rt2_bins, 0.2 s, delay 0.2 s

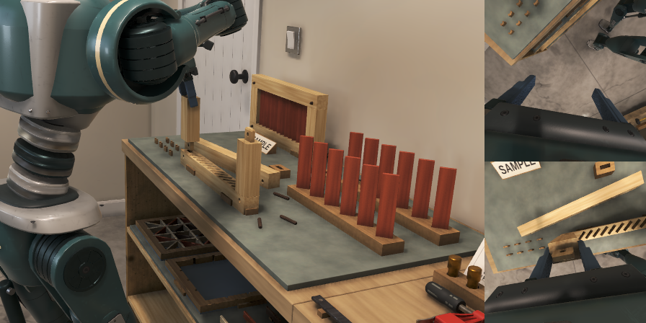R 487 128 193, 24 -10 -96, -39 -92 0, 47. L 330 363 272, 0 0 -100, -96 -27 0, 110. Base. Camera -611 -1037 484, 72 64 -27, 67 -74 4

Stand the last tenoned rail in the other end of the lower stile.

0 128 128 118 128 128 128 168 128 128 128 128 128 128 0 128 128 128
